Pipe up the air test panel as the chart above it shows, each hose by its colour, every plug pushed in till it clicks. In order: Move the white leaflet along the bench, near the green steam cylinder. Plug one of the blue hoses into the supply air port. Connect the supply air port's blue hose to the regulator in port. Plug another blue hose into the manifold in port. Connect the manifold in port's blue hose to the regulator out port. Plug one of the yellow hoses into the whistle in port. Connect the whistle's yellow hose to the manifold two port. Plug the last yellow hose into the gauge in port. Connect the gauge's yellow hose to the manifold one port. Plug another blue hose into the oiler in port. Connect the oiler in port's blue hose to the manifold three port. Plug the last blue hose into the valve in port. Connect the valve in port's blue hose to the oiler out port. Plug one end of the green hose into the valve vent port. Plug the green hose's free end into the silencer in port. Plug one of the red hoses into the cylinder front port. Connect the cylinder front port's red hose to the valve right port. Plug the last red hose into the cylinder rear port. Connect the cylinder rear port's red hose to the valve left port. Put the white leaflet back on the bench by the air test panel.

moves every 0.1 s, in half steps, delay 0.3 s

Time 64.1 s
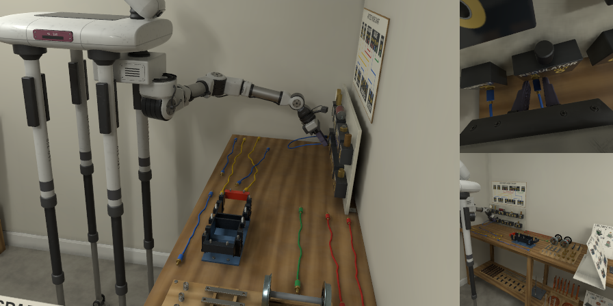C522 R613668700562578490483500401025e488609710

R452456485500514500500
R438468461500528500500
R427480441498540501500
R420486429498548501500
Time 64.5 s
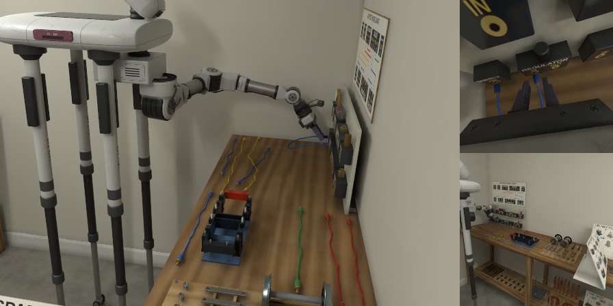C522 R605660699561578487479500402025e480604713

R417490424498552501500
R415492425498552501500
R415494425498552501500
R414496423498552501500
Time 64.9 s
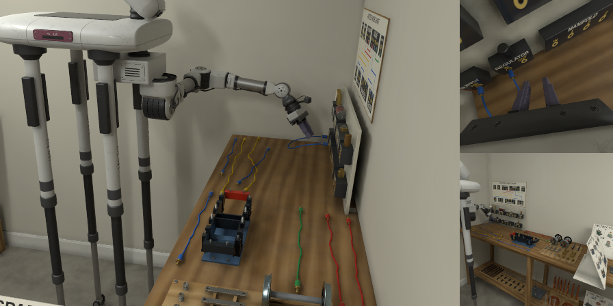C522 R589656685554578468448500414025e469606719

R413498425498554501500
R411500426498554501500
R412502427498552501500
R412504427498552501500
